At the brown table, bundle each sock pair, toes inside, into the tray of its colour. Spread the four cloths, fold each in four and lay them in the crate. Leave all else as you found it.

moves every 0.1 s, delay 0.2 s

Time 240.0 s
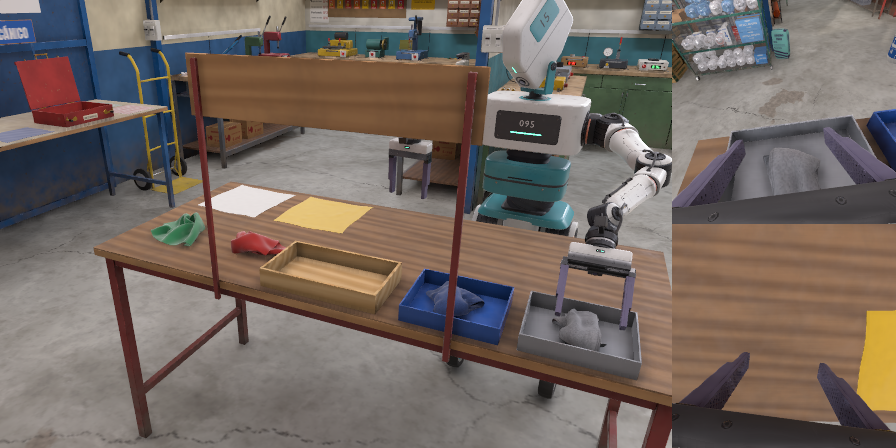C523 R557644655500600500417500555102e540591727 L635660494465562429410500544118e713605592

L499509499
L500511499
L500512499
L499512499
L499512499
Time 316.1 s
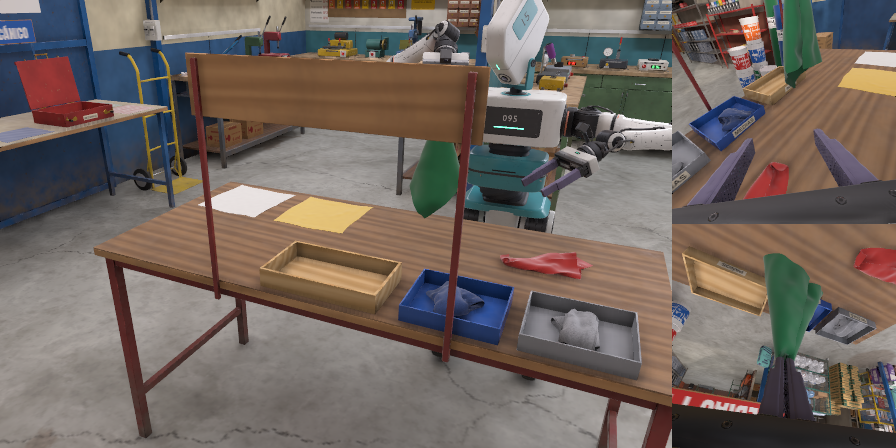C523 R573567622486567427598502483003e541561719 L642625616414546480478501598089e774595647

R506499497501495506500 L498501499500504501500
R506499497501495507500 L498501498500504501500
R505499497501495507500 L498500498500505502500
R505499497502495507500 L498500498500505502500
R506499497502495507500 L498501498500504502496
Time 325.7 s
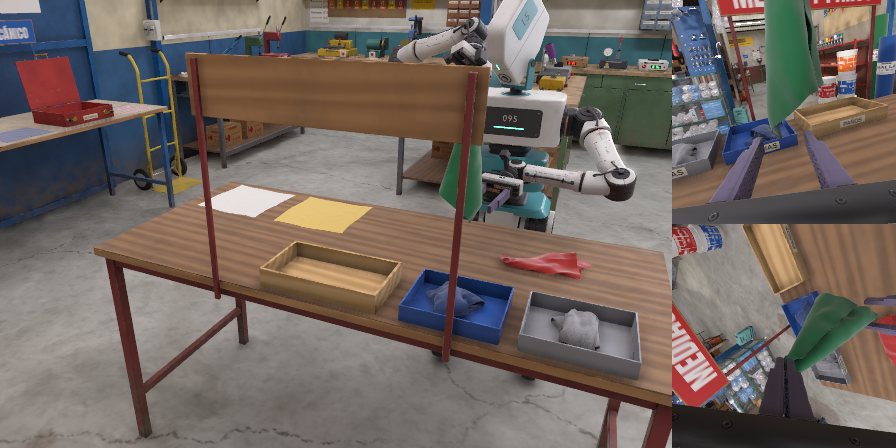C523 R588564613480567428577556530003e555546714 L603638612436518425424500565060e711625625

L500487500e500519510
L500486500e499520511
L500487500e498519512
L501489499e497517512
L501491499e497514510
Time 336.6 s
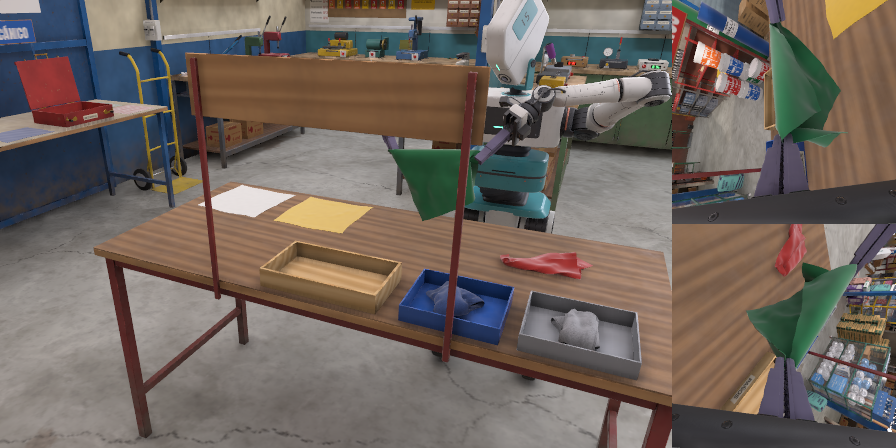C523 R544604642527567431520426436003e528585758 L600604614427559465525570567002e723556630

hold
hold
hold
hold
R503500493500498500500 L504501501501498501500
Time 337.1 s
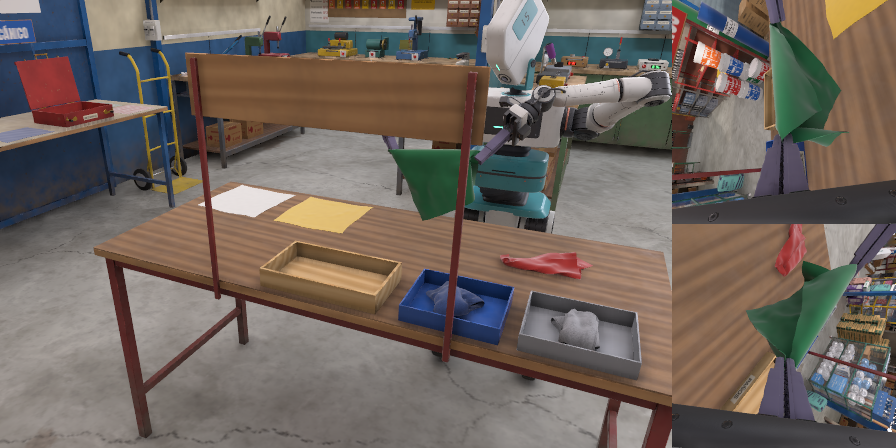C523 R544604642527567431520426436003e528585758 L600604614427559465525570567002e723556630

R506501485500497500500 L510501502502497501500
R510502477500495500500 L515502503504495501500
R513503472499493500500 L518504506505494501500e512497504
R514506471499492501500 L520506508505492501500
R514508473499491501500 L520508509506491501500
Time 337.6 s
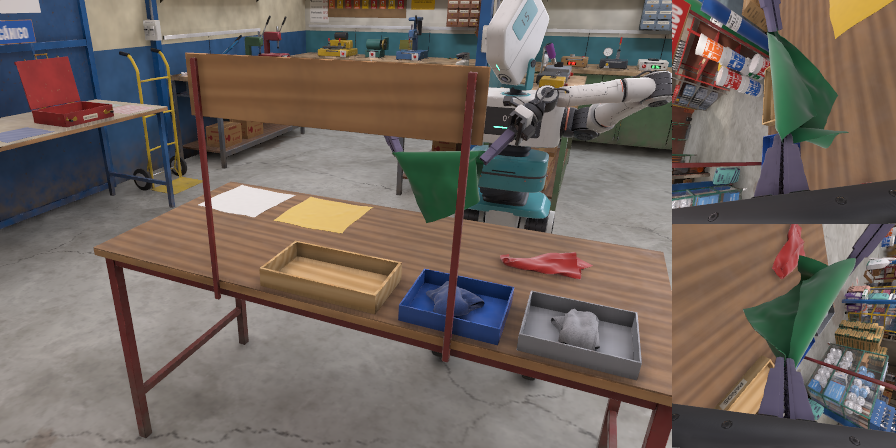C523 R547605634532567433524426437003e528584752 L604605615428559463519568571002e726557630

R513510477499490501500 L518511510507491501500
R511512482499490501500 L516512510507491501500
R508512488499491500500 L513513511507492501500
R505513493499491500500e502503487 L511514513507492501500
R503516500500492500500 L507516514506493501500
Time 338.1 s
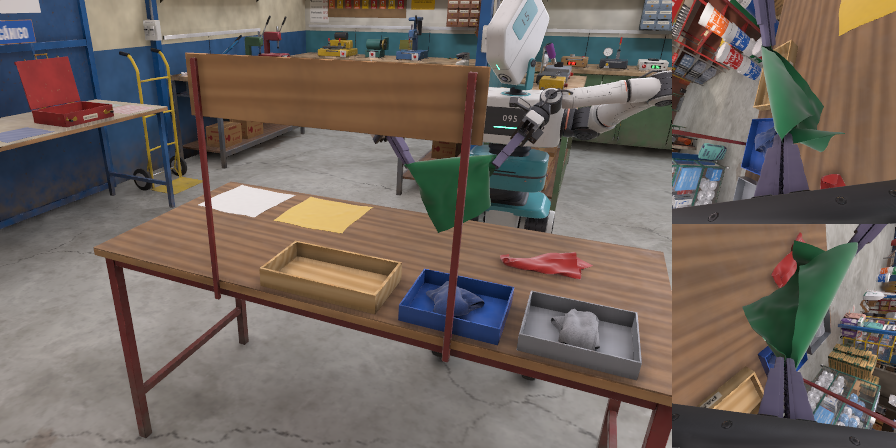C523 R554610621543567439536426444003e529584736 L615610620433562459505559581002e732557632

R500518506500494500500 L504518515505496500500
R499520513500496500500 L500521516505498500500
R498522519500497500500 L498522517506498500500e488504495
R497522520501497500500 L498522518506499500500e489504496
R498521519 L498521519506501501500e490507496
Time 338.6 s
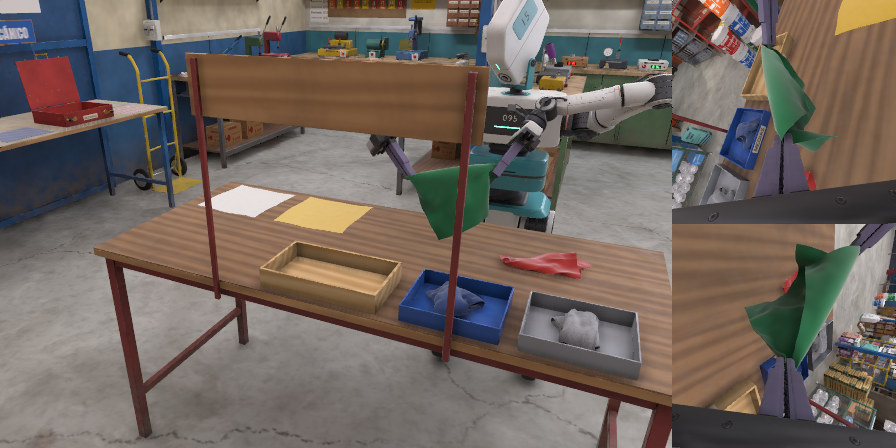C523 R555620624550567445543425449003e528587734 L617620628437566460497550587002e729558630

R499520519501499501500 L498521519506501501500
R498519519501499501500 L499519520506501501500
R498519520 L499519521506502500500
R498519520501499501500 L498519520506502500500
R498518520501498501500 L498519520506501501500
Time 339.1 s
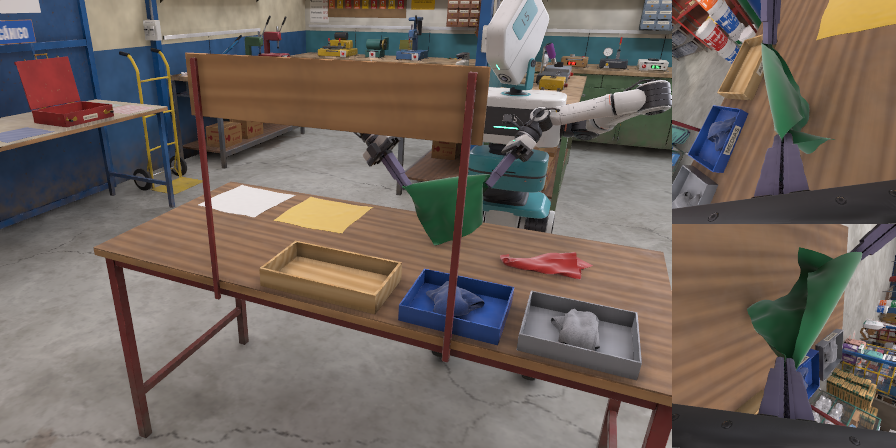C523 R554631635551568447545427449003e527592744 L616632639436569468497540592002e723562627

R499519520 L499519520506501501500
R499519520501499500500 L499519519507502500500
R498519520501499501500 L499519520507502499500
R498520519502499501500 L499520519507501499500e489510496
R498520518 L498521519508501498500
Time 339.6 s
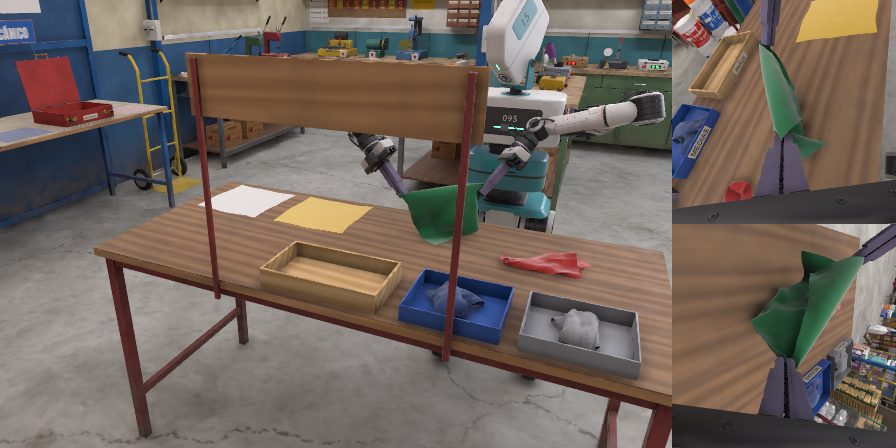C523 R553642646552569449547428449003e527595754 L615642650435572478500529596002e718569623

R499521519502500500500 L498520519508502498500
R499521519502499500500 L499520518508502498500
R499520518502499500500 L499520518508501498500
R498520518502500501500 L498520519508501497500
R498520519502500501500 L498520519507501497500
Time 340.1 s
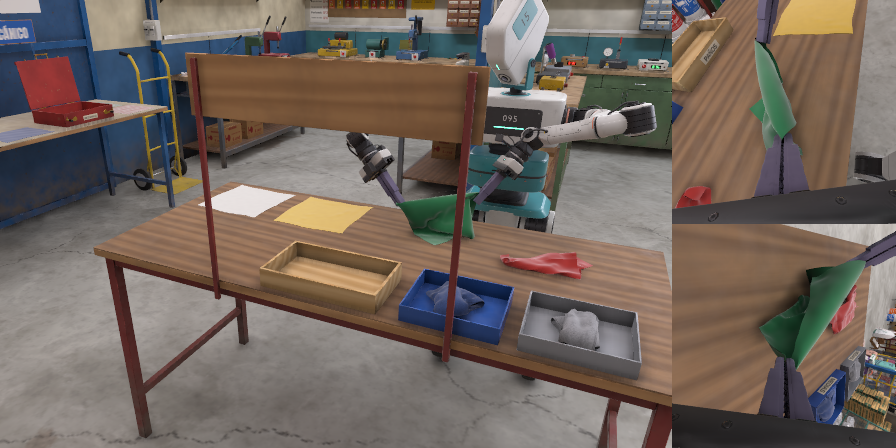C523 R553653657552571452548430448003e528597762 L615654661437577491503515599002e712576621

R498520520502499501500 L499520519507501497500
R498518518502499501500 L499518517506500496500
R499515515502500501500 L499515515505500496500e486507500
R499511511 L499510512504500497500e490503500
R499508508 L499507508503500499500e493504501
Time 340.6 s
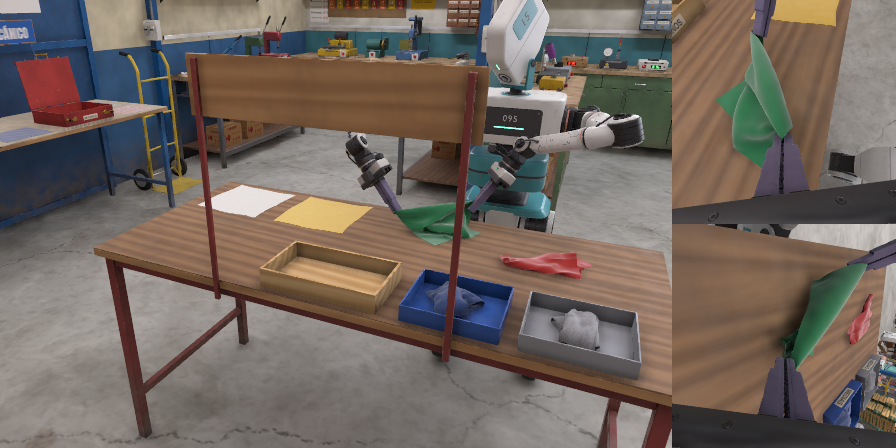C523 R552664667551573455549432445003e530598769 L614664671442582501505502600002e705584620

L500504504
R500501501 L500501501501500500500
hold
L500500500
hold
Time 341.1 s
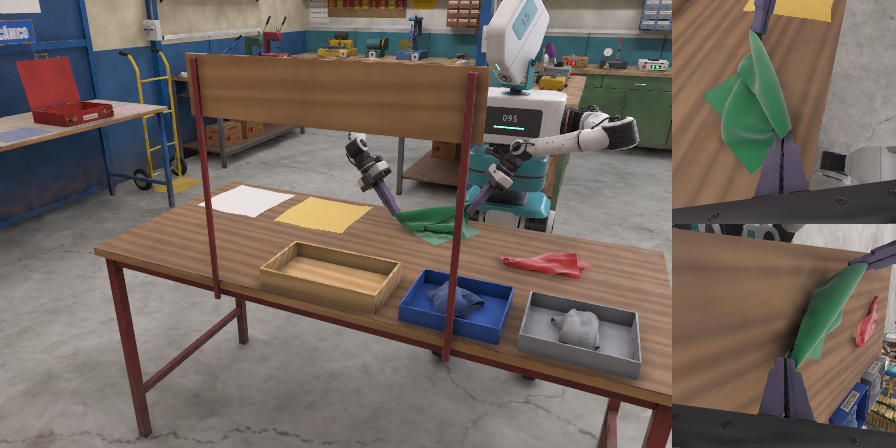C523 R552667670551574455549433445003e530598771 L614667674444583504504498600002e701586620

hold
hold
hold
hold
L500500500500500500518
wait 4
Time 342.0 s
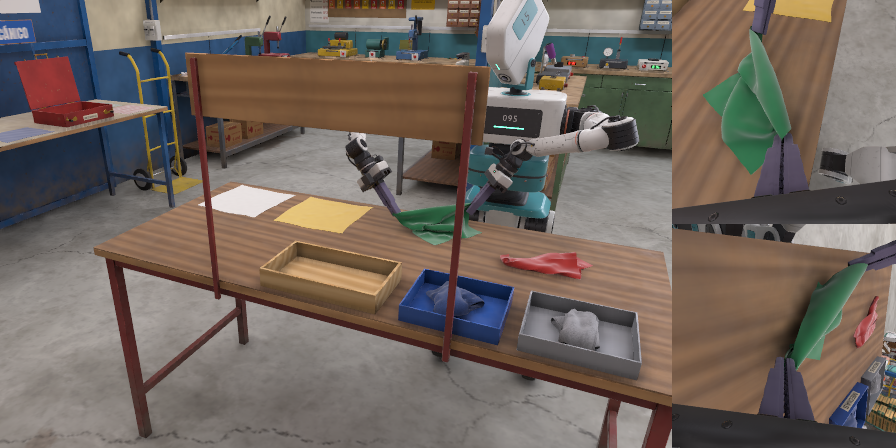C523 R552667670551574455549433445003e530598771 L614667674444583504504498600002e701586620

hold
L500500500500500500520
hold
hold
hold
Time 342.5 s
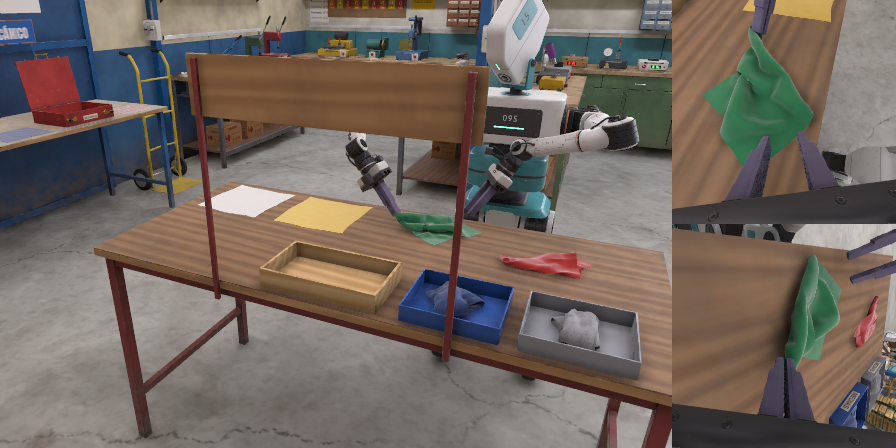C523 R552667670550574455549433445003e530598771 L614667674444583504504498600040e701586620

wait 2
L503495501
L507489501
L511484500
L513481500
L514480497500499498500
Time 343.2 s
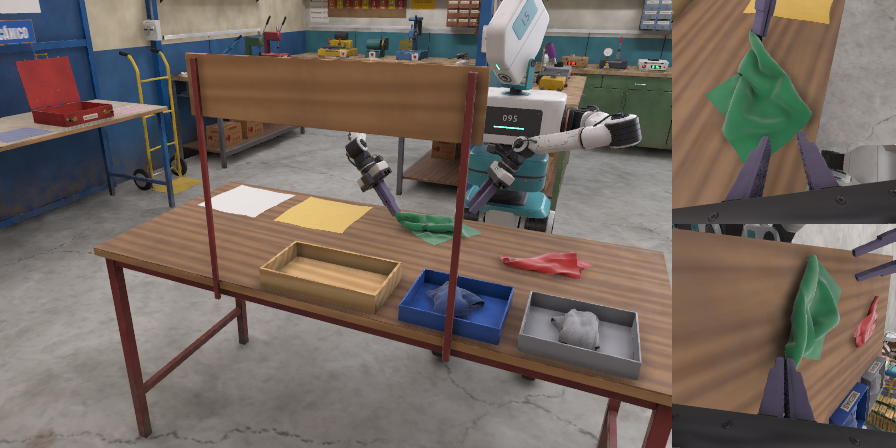C523 R552667670551574455549433445003e530598771 L616664674444583504504498600040e703584620

L515481493500498496500
L515484488500497493500
L514487483500496490500
L511488478500495488500
L508489473500495488500
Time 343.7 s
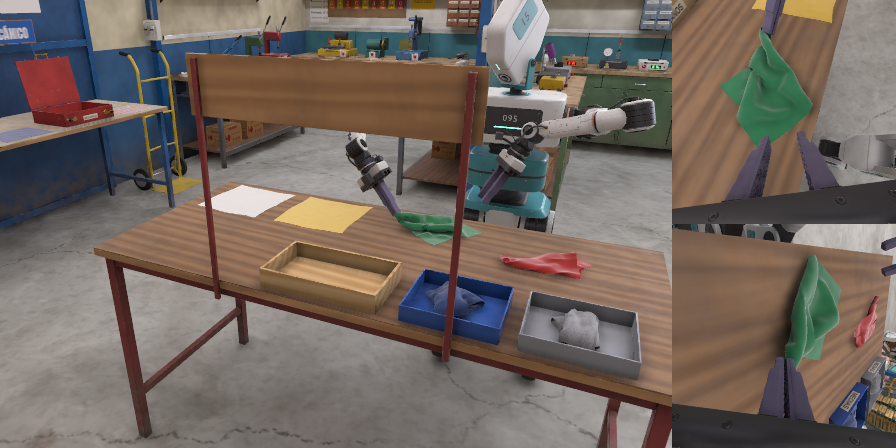C523 R552667670551574455549433445003e530598771 L624654670450587502500498600040e712574622

L506491468500495488500
L505492465500495489500e500491504
L503494465500495490500e497493503
L501497467499496491500
L500499473499497493500
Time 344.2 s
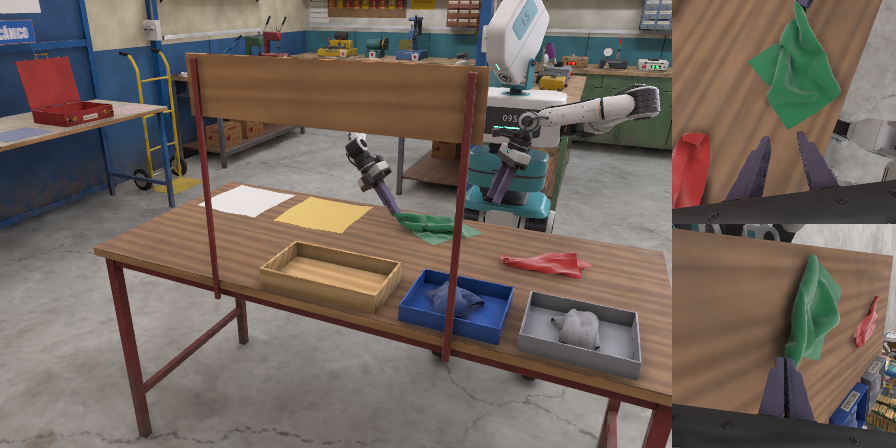C523 R552667670550574455549433445003e530598771 L628648653470595498491499600040e714566625

L499500480500498495500
L499500489
hold
hold
L500500500
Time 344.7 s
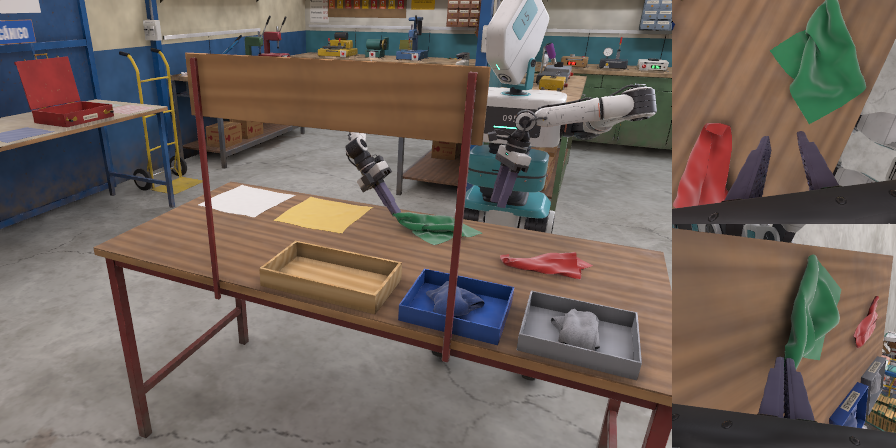C523 R552667669550574455549433445003e530598771 L627648642480598498487500599040e712566625

hold
R500500499500499500500 B500500499
R501500498 B500500497
R501500498 L498500501 B500500495
R502500497 L497500501500501500500 B500500493
R502500496500499500500 L497500501 B500500491
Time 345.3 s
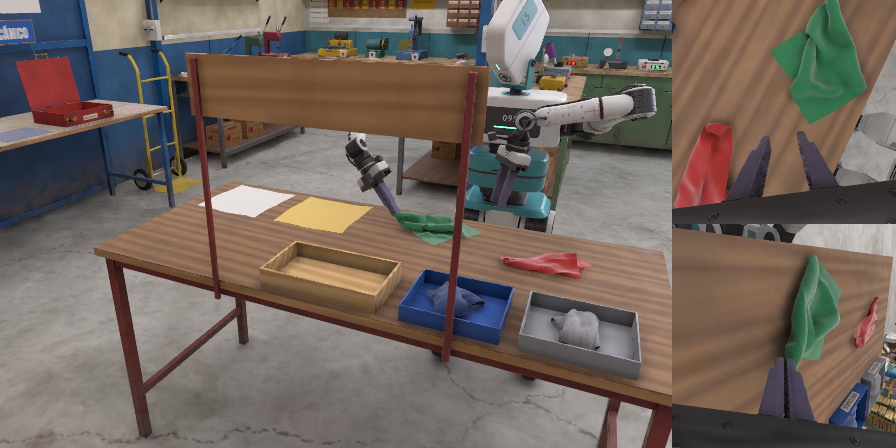C523 R551667670551574456550433445003e530598771 L627648642479598497487500599040e711566624

R503500495500498500500 L497500501 B500500489
R504500493500498500500 L497500502500501500500 B500500487
R505500492500498500500 L497500502 B500500485
R506500490500498501500 L498500501500501500500 B500500484
R506500489500497501500e496500487 L498500501 B500500482
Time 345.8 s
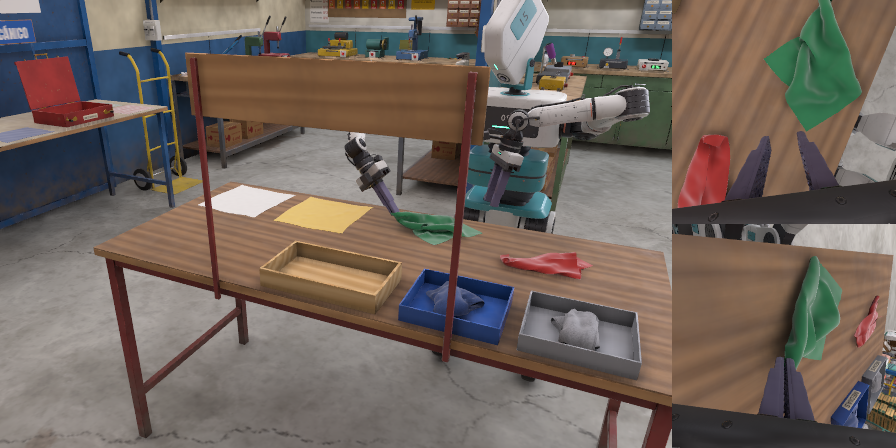C523 R551667671550574455549433444003e531598773 L622648644479598498492500600040e705566623

R507499488500497500500e496499485 L498500501 B500500481
R507500487500497499500e496500484 L498500501500501500500 B500500480
R509500485500496500500e496501483 L498500501 B500500479
R509500484500496500500e496502482 L498500501 B500500478
R509500484500496500500e496502481 B500500477
